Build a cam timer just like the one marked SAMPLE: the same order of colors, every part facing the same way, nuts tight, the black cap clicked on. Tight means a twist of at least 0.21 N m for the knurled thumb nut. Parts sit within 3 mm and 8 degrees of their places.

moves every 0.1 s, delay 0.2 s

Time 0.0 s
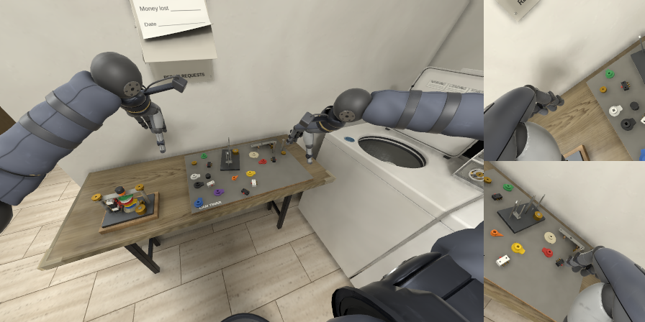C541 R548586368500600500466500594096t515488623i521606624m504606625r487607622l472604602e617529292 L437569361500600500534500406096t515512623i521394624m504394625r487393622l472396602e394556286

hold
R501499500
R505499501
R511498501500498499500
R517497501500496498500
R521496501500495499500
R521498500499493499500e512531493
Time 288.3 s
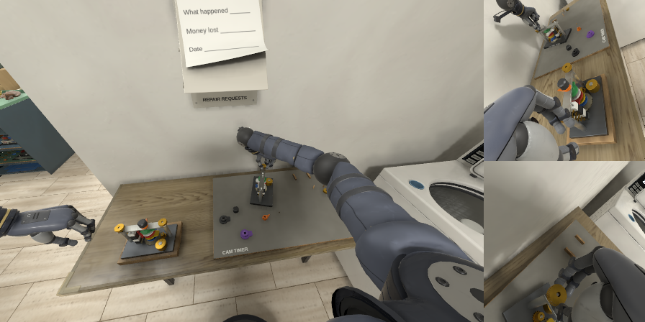C541 R525633400500600500594500533013t509533622i524564625m506559623r490541557l479541552e560580337 L383618307506600503415507448018t515470624i524437626m506437625r490460566l479461560e360564219

R498499503t500498500i500501500m501502500 L499500501
Rt501498500i500502500m500502500
Rt502497500i500503500m500503500 L500500501
R498499502t504492500i500507499m500508500r500500502l500500502
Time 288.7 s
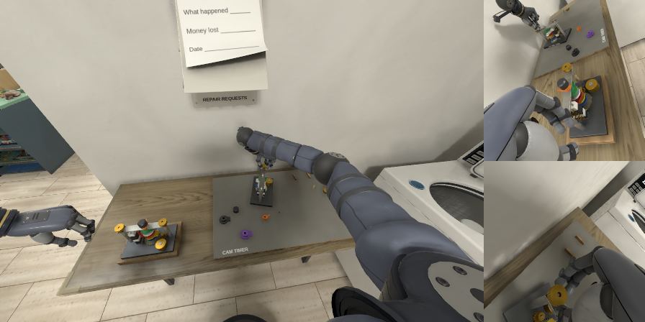C541 R525633400500600500594500533017t507531623i524566626m507561624r491541558l478541552e560580337 L383618307506600503415507448018t515470624i524437626m506437625r490460566l479461560e360564218

Rt506491501m500510500
Rt505494501i500502500m500509501r499501504l501499505
Rt503498501m500504501r499500504
Rm500500501r499500504l500499504
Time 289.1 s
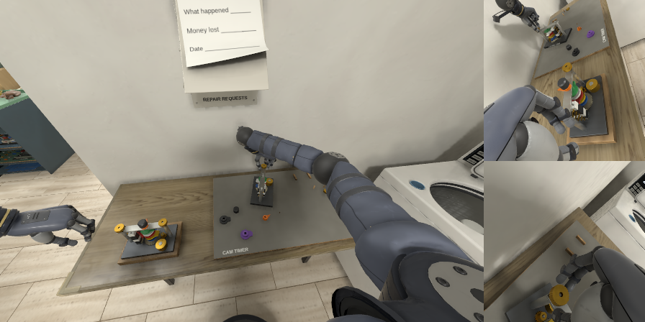C541 R525633400500600500594500533032t512524623i524572625m507569624r491541559l478540554e560579337 L383618307506600503415507448018t515470624i524437626m506437625r490460566l479461560e360564218

R501497500r500500502l500500502
R500492500r500500502
R500486500
R500481500l500500501
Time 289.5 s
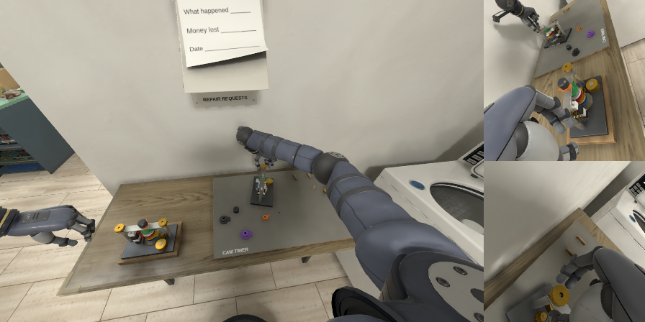C541 R525633401500600500594500533036t514522624i524572625m507573625r490541564l478539559e560579337 L383618307506600503415507448018t515470624i524437626m506437625r490460566l479461560e360564218

R500484500r500500501
R501492500
hold
hold
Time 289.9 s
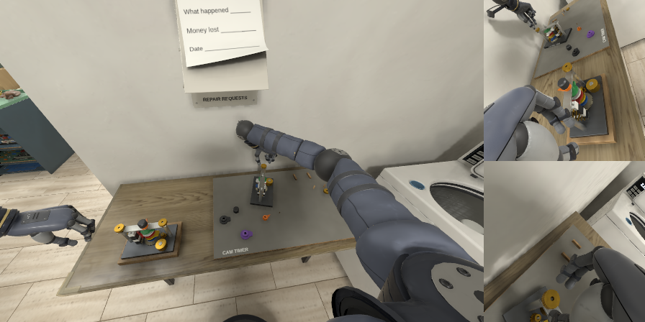C541 R525626401499600501594500533035t514522624i524572625m507572625r490541566l478539560e560577337 L383618307506600503415507448018t515470624i524437626m506437625r490460566l479461560e360564218

R502501499500498500500
R515501496500488500500
R530500493499476500500
R538499491499471501500
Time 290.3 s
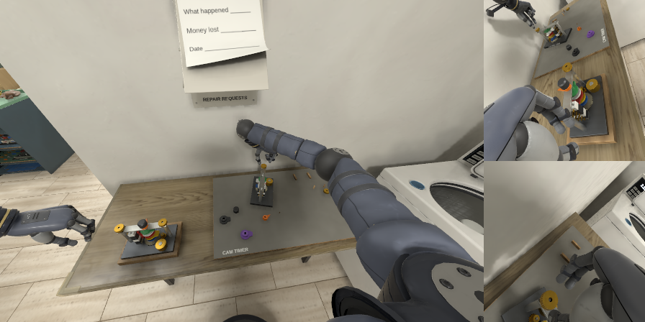C541 R526626400500600500594500535035t514522624i524572625m507572625r490541566l478539560e561576337 L383618307506600503415507448018t515470624i524437626m506437625r490460566l479461560e360564218

R538500490500471501500e560491477
R536502490500471500500e556489473
R535503491500471500500e551489470
R535505491500471500500
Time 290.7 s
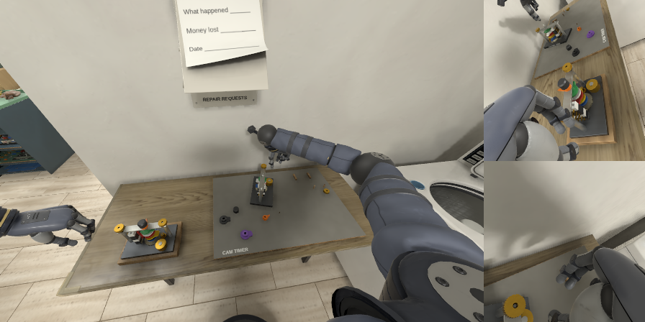C541 R540626397499600500573501569035t514522624i524572625m507572625r490541566l478539560e585575329 L383618307506600503415507448018t515470624i524437626m506437625r490460566l479461560e360564218

R536508491500471501500
R537511491500471501500
R537514491500471500500
R536516491500471500500
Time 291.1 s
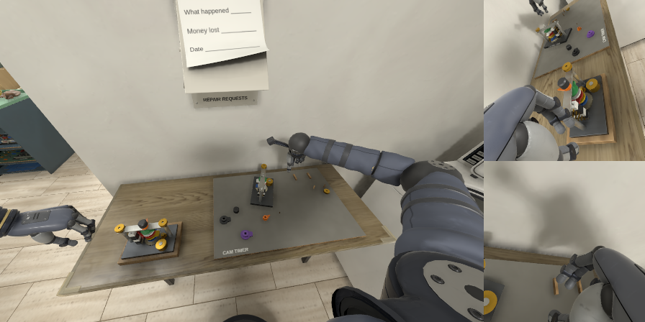C541 R556628393500600499535501594035t514522624i524572625m507572625r490541566l478539560e607570315 L383619307506600503415507448018t515470624i524437626m506437625r490460566l479461560e360564218

R536516491500472501500
R533515492500474501500
R531514494500476501500
R529514494500478500500
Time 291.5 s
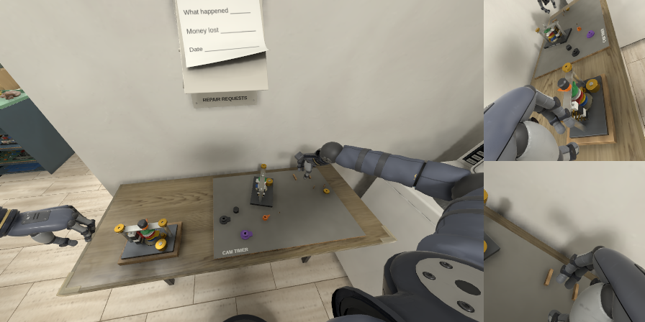C541 R572635388500600499491501600035t514522624i524572625m507572625r490541566l478539560e618565300 L383619307506600503415507448018t515470624i524437626m506437625r490460566l479461560e360564218

R528513494500479500500
R527512494500479500500
R527512494500478500500
R527512493500477500500
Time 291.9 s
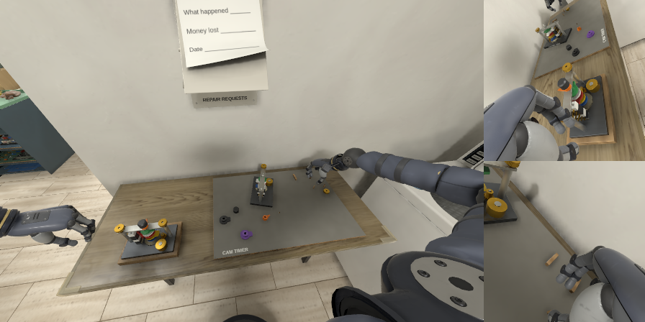C541 R585641385500600499457501590035t514522624i524572625m507572625r490541566l478539560e621563295 L383618307506600503415507448018t515470624i524437626m506437625r490460566l479461560e360564218

R526513493500478500500
R524512494500480500500
R520509495500482500500
R511504498501490500500
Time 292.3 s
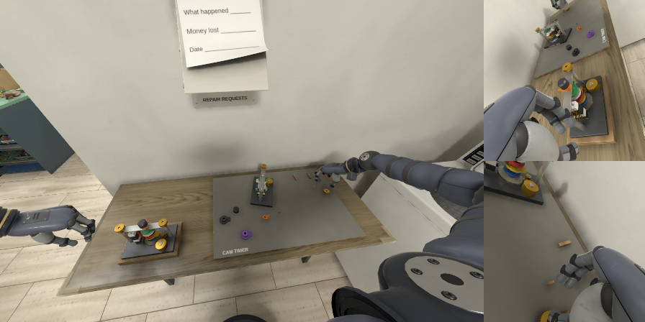C541 R597647382501600499430501572035t514522624i524572625m507572625r490541566l478539560e621565296 L383618307506600503415507448018t515470624i524437626m506437625r490460566l479461560e360564218

hold
hold
hold
hold
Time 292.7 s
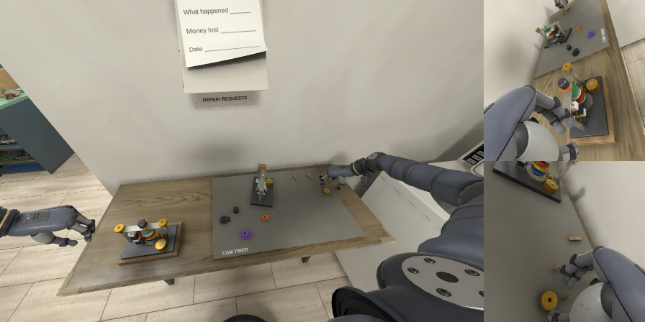C541 R602649381500600500420500559035t514522624i524572625m507572625r490541566l478539560e619567298 L383619307506600503415507448018t515470624i524437626m506437625r490460566l479461560e360564218

R500509499500499501500
R501517499
R501517500
R500514500
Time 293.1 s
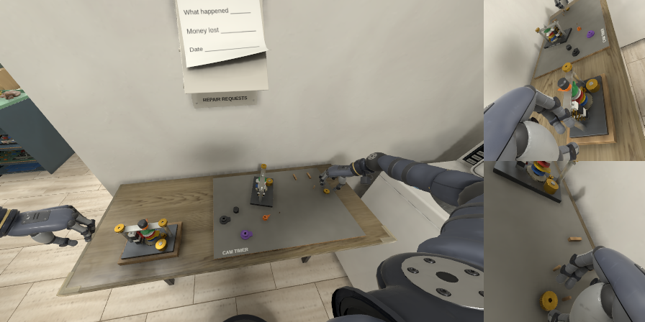C541 R602650381500600500419500559035t514522624i524572625m507572625r490541566l478539560e619568299 L383619307506600503415507448018t515470624i524437626m506437625r490460566l479461560e360564218

R499510499
R500506499
R501503500
R500501500
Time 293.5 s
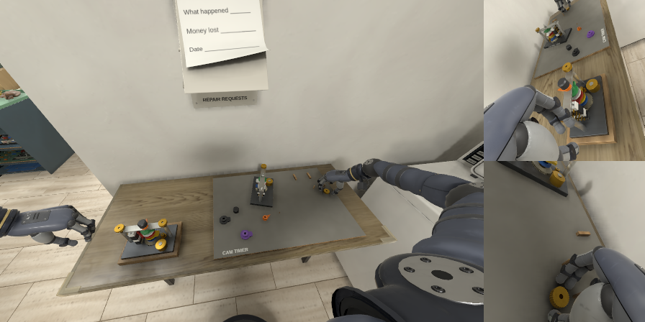C541 R602657381500600500419500559035t514522624i524572625m507572625r490541566l478539560e617572300 L383619307506600503415507448018t515470624i524437626m506437625r490460566l479461560e360564218

hold
hold
Rt501503500i500496500m500496500
Rt501504500i500495500m500495500
Ri500495500m500495500
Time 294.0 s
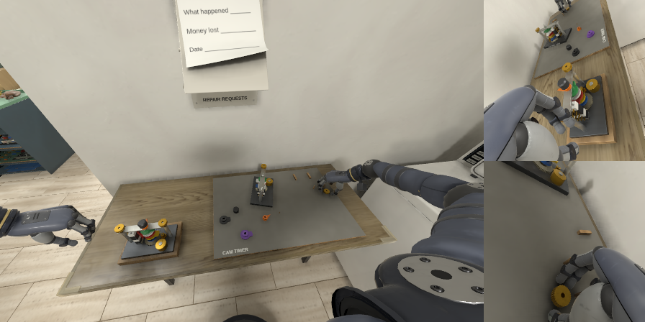C541 R603658381500600500419500559035t514522624i524572625m507572625r490541566l478539560e617572301 L383619307506600503415507448018t515470624i524437626m506437625r490460566l479461560e360564218

Rt500503500i500495500m500495500
Rt500503500i500495500m500495500
Rt500503500i500495500m500494500
Rt500499500m500499499
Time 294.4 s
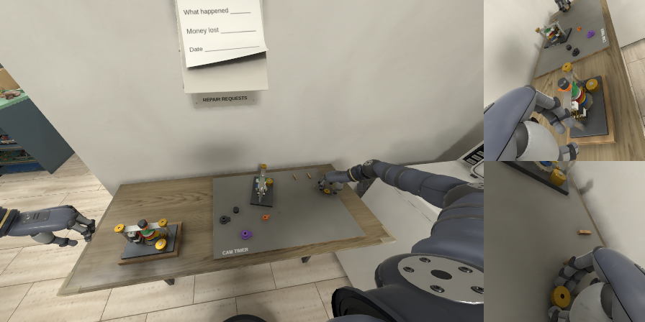C541 R602658381500600500419500559024t515526624i524565625m507566626r490541566l478539560e617572301 L383619307506600503415507448018t515470624i524437626m506437625r490460566l479461560e360564218

Rt500504499i499499499m500498498l501500499
Rt501509498i499498499m499497498r500500497l501500498
Rt501513497i499496498m499495498l501500497
Rt501511498r500500497
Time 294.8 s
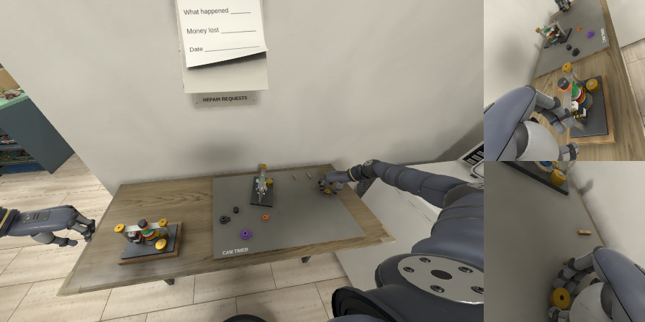C541 R602658381500600500419500559022t515526624i524563625m507564625r490541566l479539559e617572301 L383619307506600503415507448018t515470624i524437626m506437625r490460566l479461560e360564218

Ri499495499r500500497l501500497
R500498500r500500497
R500493500i499494499r500500497l500500498
R497488500500498500500r500500497l500500498
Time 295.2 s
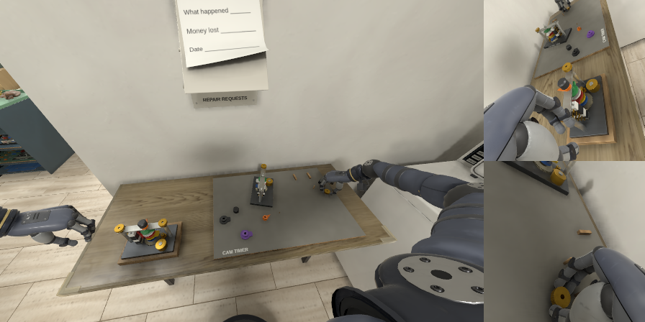C541 R603658381500600500419500559021t515528624i524563625m506564625r490540562l479539556e617572301 L383619307506600503415507448018t515470624i524437626m506437625r490460566l479461560e360564218

R485483498500488500500
R471480495500478500500t500510497r500501497l500501498e497494507
R464479494499472500500
R461479494499470500500
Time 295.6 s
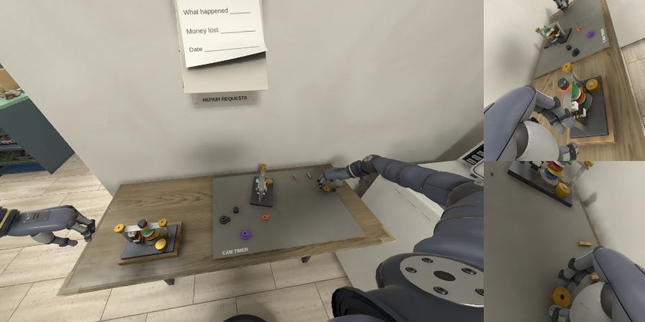C541 R598652380500600500412500548021t515528624i524563626m506564625r490540558l479539553e618570300 L383618307506600503415507448018t515470624i524437626m506437625r490460566l479461560e360564218

R461480493500470500500m500495499r499501499l500501499
R461480493500469500500
R462479493499469500500
R461479494499469500500r500502499l500501499
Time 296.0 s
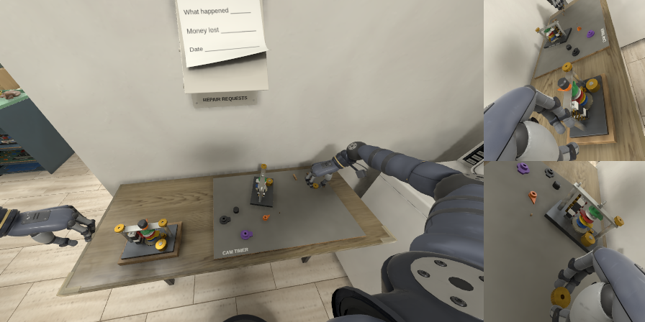C541 R581643377500600500400500504020t514528624i524563626m506564625r490542556l478541552e615570305 L383619307506600503415507448018t515470624i524437626m506437625r490460566l479461560e360564218

R460480494500470500500
R460480494500470500500e478499523
R461481493499470500500e475497524
R461483493499470500500e473498523
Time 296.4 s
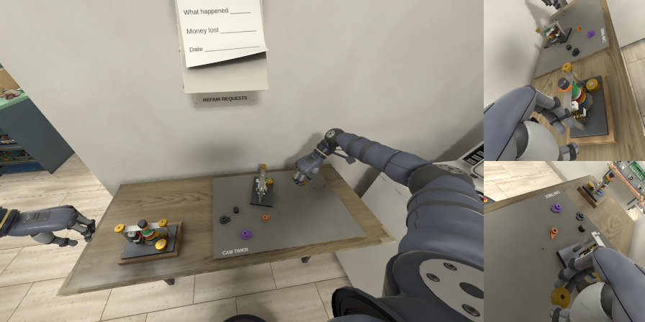C541 R564634374500600500409500458020t514528624i524563626m506564625r490543556l478542551e607571314 L383619307506600503415507448018t515470624i524437626m506437625r490460566l479461560e360564218

R461486493500469500500
R461490493500469500500 L500500500
R461494494499470500500
R462497494499470500500
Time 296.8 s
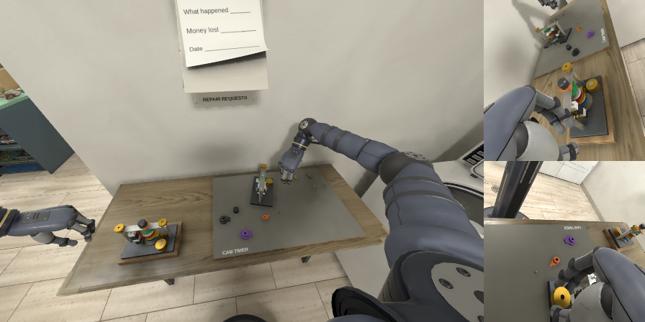C541 R546627372500600501439501421020t514528624i524563626m506564625r490543556l478542550e596570324 L383618307506600503415507448018t515470624i524437626m506437625r490460566l479461560e360564218

R461498493500470500500
R462500493500470500500e461497516
R466505494500473500500e463492514
R472509495500478500500e468495510
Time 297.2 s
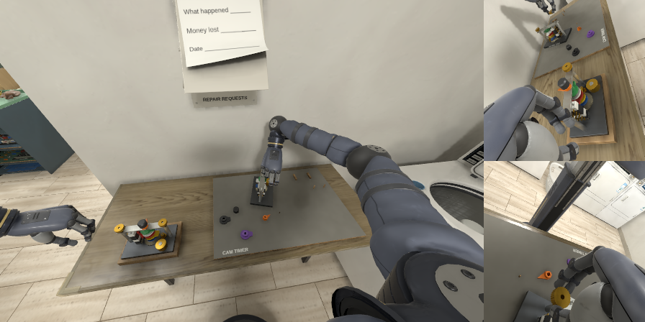C541 R529625369500600500482500402020t514528624i524563626m506564625r490543556l478542550e579571333 L383618307506600503415507448018t515470624i524437626m506437625r490460566l479461560e360564218

R484507497500488500500
hold
R501500499500500500500
R501500499
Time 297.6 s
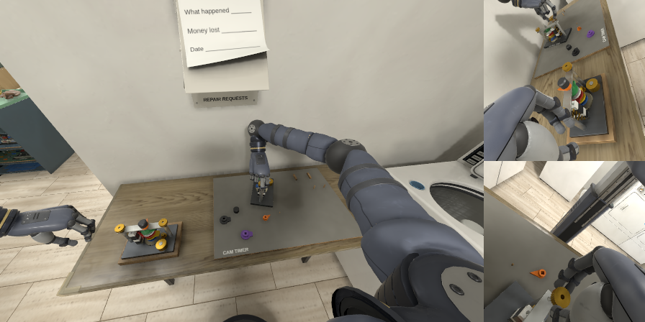C541 R519628367501600500508500400020t514528624i524563626m506564625r490544556l478542550e567569337 L383619307506600503415507448018t515470624i524437626m506437625r490460566l479461560e360564218

hold
R501501499500500501500
R503502499500500502500
R503503499
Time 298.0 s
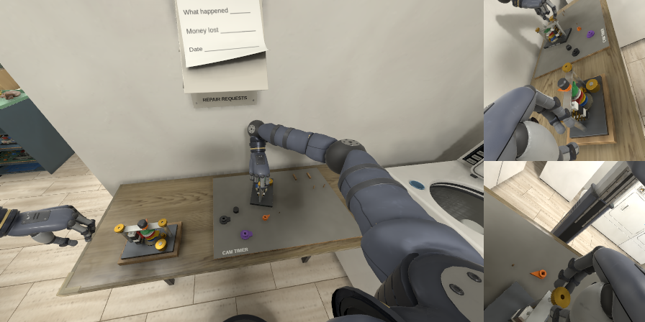C541 R519628367500600500508500400020t514528624i524563626m506564625r490544556l478542550e566570337 L383619307506600503415507448018t515470624i524437626m506437625r490460566l479461560e360564218

R502505499
R501506500
R500506500
R499505500
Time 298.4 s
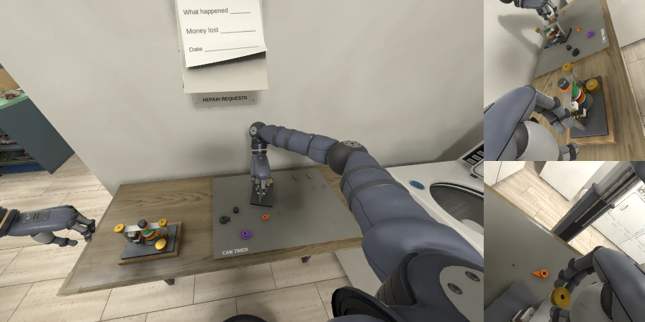C541 R520630367499600500508500400020t514528624i524563626m506564625r490544556l478542550e568570337 L383618307506600503415507448018t515470624i524437626m506437625r490460566l479461560e360564218

R500505500
hold
hold
R500501500500523500500
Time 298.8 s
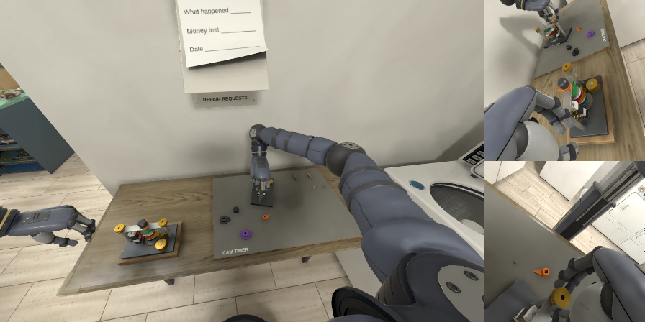C541 R520633367499600500508500400020t514528624i524562625m506564625r490544556l478542550e567572337 L383619307506600503415507448018t515470624i524437626m506437625r490460566l479461560e360564218

R500501499500546500500e532504490
R501501499500554500500
R501501499500555500500t503510498i499494498e546501481
R500500499500555501500
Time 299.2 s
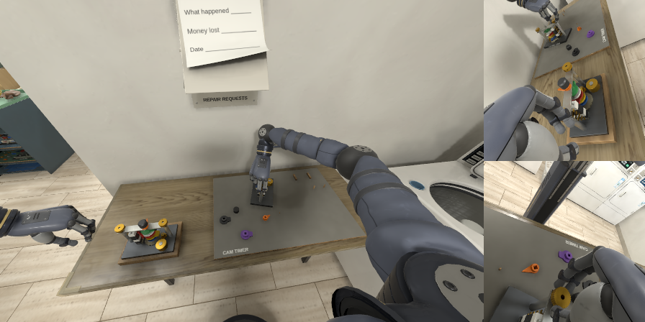C541 R520633367499600501464500407020t514528624i524562625m506564625r490544556l478542550e574573335 L383619307506600503415507448018t515470624i524437626m506437625r490460566l479461560e360564218

R500501499500554501500
R501501500500553500500e542490474
R501501500500552500500
R501501499501546501500
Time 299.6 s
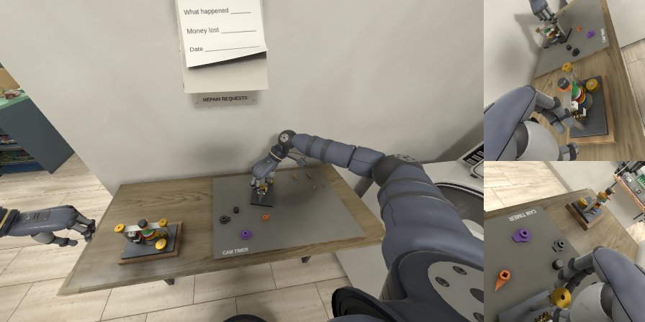C541 R519633367500600501407501464020t514528624i524562625m506564625r490544556l478542550e593573325 L383619307506600503415507448018t515470624i524437626m506437625r490460566l479461560e360564218

R501501499501538501500
R501501499500535500500
R500501499500534500500
R500501499500534500500
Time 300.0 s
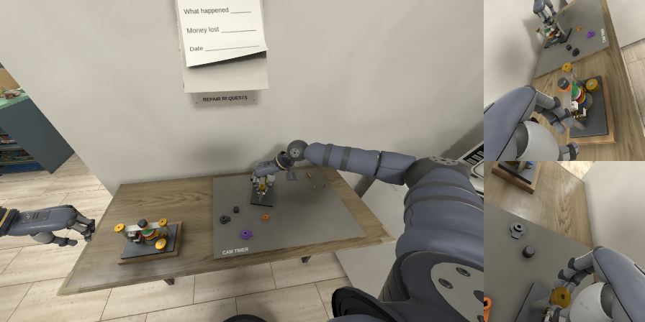C541 R519632367501600501404500529020t514528624i524563625m506564626r490544556l478542550e605568317 L383618307506600503415507448018t515470624i524437626m506437625r490460566l479461560e360564218

R500501499500534500500
R500501499500535499500
R500501499500539499500
R500501499501542500500
